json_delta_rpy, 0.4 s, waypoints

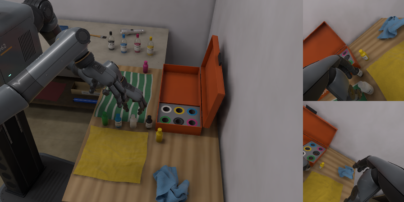R 503 -46 358, 0 0 -100, 100 0 0, 96, tips 17 -13 122, 29 106 124, 6 107 125, -18 107 121. L 522 154 107, -1 1 -100, -98 -20 1, 39, tips 16 -19 123, 26 -75 125, 6 -74 124, -13 -40 67. Base. Camera 861 -730 1027, -21 71 -67, 95 31 4

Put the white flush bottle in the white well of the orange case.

{"right": {"position": {"x": 0.0, "y": 0.1, "z": 0.1}}, "left": {"position": {"x": -0.7, "y": -3.6, "z": -32.8}, "thumb": {"thumb_x": 0.0, "thumb_y": 0.4, "thumb_z": 0.0}, "index": {"index_x": -0.2, "index_y": -0.4, "index_z": -0.1}, "middle": {"middle_x": 0.0, "middle_y": -0.1, "middle_z": 0.0}, "ring": {"ring_x": 0.0, "ring_y": -0.5, "ring_z": -0.1}}}
